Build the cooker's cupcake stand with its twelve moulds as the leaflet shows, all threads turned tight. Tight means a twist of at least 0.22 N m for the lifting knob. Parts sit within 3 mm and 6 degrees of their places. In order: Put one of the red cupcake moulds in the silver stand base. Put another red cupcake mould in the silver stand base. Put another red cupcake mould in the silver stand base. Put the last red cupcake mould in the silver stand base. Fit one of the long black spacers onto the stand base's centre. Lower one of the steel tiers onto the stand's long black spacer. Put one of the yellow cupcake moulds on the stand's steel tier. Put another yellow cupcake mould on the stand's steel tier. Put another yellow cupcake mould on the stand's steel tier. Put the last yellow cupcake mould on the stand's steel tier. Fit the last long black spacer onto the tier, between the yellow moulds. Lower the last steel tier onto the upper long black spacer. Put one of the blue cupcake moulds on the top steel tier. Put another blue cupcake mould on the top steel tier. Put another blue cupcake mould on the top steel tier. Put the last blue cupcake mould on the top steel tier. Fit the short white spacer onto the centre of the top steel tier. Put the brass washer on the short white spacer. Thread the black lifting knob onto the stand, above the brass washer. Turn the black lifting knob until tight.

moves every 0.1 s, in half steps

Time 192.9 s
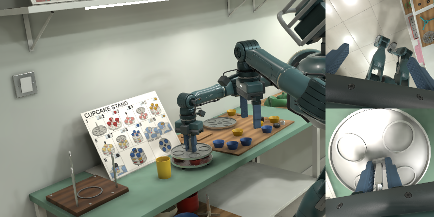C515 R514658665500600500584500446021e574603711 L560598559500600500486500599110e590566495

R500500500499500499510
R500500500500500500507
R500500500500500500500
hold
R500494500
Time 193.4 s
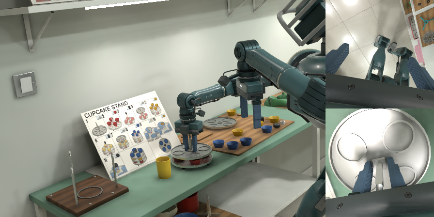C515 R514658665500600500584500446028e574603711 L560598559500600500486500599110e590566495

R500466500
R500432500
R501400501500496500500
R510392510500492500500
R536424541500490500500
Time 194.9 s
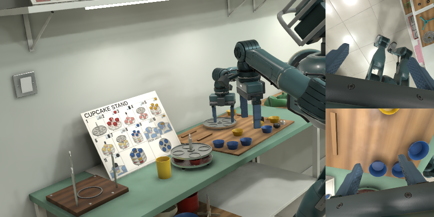C515 R555644711500600500595500470068e623593750 L560598559500600500486500599110e590567495

R575524583499490499500
R564528569500492500500
R550532555
R531536537
R517536520
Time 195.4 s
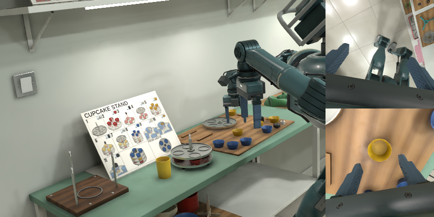C515 R573653731499600500597500477068e644587752 L560598559500600500486500599110e590567495

R509524508
R503508503
hold
hold
R497516500501498499500
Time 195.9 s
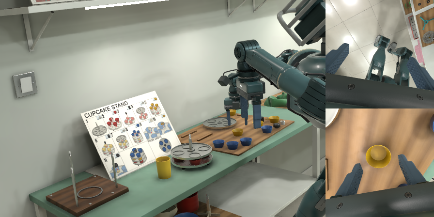C515 R573656732500600500597500477068e645587752 L560598559500600500486500599110e590566495

R496532501
R496538501
R497534500
R500526500
R499518501
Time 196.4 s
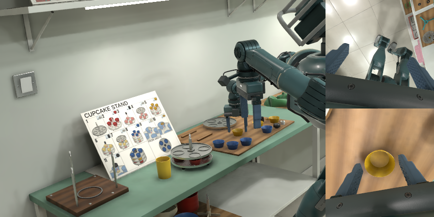C515 R573665732500600500597500478068e642589752 L560598559500600500486500599110e590566495

R499510501
hold
hold
hold
R501500499499500499479
hold
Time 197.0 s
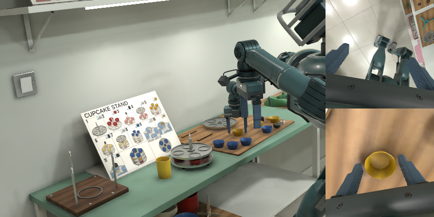C515 R573666732501600500597499478063e642589752 L560598559500600500486500599110e590566495

hold
hold
hold
hold
R500480500500500500493
R500446500500500500504
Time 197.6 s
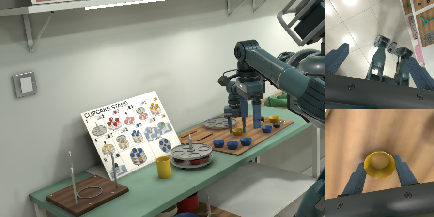C515 R573664732501600500597499478052e642589752 L560598559500600500486500599110e590566495

R490420484501498501500
R476410456500496500500
R460426427500494500500e441510500
R447456406500492500500e411518493
R440478390500490500500e391522485
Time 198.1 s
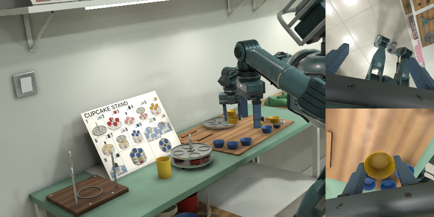C515 R567646721500600500598500481052e632590752 L560598559500600500486500599110e590566495

R439490386500490500500
R436494386500490500500
R436496386500490500500
R439494386500490500500
R439494386499490501500
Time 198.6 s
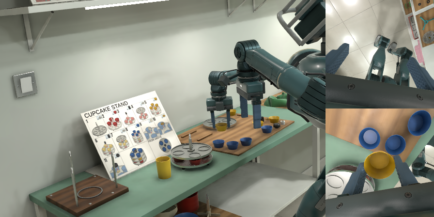C515 R548643687501600500600499491052e600596740 L560598559500600500486500599110e590566495

R439494386499490501500
R437494387499490501500
R432492393499490501500
R426494401499490501500
R422498425500492503500
